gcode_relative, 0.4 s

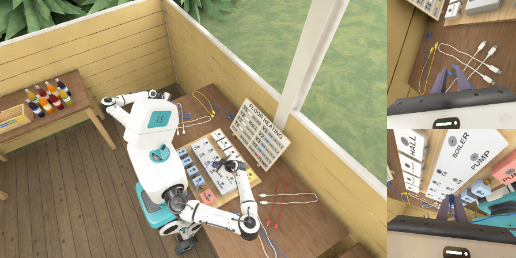R 354 -43 144, -17 63 -76, -93 -36 -8, 15. L 363 499 116, 59 -29 -75, -78 -43 -44, 27. Base. Camera 28 -599 1383, 22 56 -80, 88 -46 -8

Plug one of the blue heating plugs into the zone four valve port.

T1 G91 G1 X0.7 Y1.3 Z-38.6 A-1.4 B3.5 C-4.8 S0.3
T2 G91 G1 X-18.5 Y19.0 Z-19.9 A-20.4 B7.7 C20.3 S27.1
